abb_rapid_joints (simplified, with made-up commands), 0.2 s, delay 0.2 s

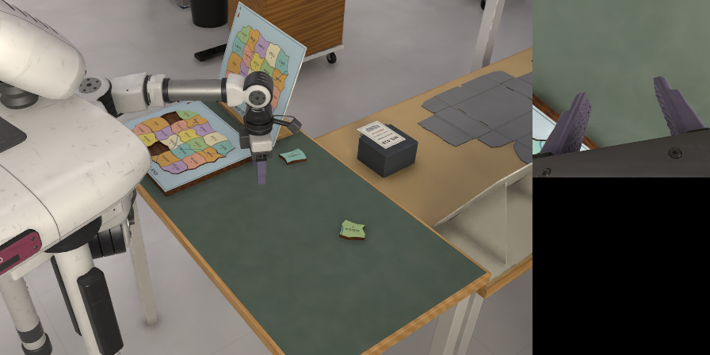R joints -58 98 85 110 81 92 -12, 705 22 62, 0 0 -100, -65 -76 0, 64. Torso joints 576. Base. Camera -172 -760 973, 59 51 -62, 65 -76 -1
MoveAbsJ [-58.2,98.0,85.2,110.0,80.9,92.0,-11.9], v10, fine, tool0;
g_MoveTo 64.3;
Set_torso [575.8];
Set_base [0.0,0.0,0.0];

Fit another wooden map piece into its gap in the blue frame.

MoveAbsJ [-42.5,99.1,86.6,106.5,80.4,90.7,-21.8], v400, fine, tool0;
Set_base [-0.1,0.1,0.0];
